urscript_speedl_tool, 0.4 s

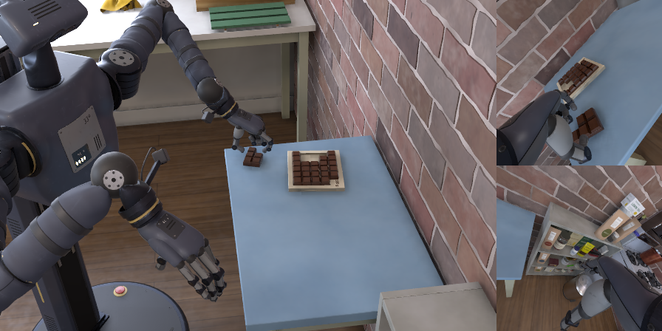R -131 751 704, 0 100 0, 90 0 -43, 96, tips 15 -12 123, 21 106 124, 4 106 125, -13 107 122, -28 104 102. L -26 995 1400, 8 100 -3, -97 9 23, 33, tips 16 -14 109, 15 -80 110, 6 -44 74, -10 -40 66, -22 -39 60. Camera 1022, -3 60 80, 100 4 0

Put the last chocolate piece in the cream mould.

speedl(in_tool([0.000, 0.000, 0.000, 0.00, 0.00, 0.00]), a=5) # right
rq_move(0) # right
set_thumb([0.000, 0.000, 0.000]) # right
set_index([0.000, 0.000, 0.000]) # right
set_middle([0.000, 0.000, 0.000]) # right
set_ring([0.000, 0.000, 0.000]) # right
set_little([0.000, 0.000, 0.000]) # right
speedl(in_tool([-0.001, 0.002, 0.017, 0.00, 0.00, 0.00]), a=5) # left
rq_move(166) # left
set_thumb([0.000, 0.000, 0.000]) # left
set_index([0.000, 0.000, 0.000]) # left
set_middle([0.000, 0.000, 0.000]) # left
set_ring([0.000, 0.000, 0.000]) # left
set_little([0.000, 0.000, 0.000]) # left
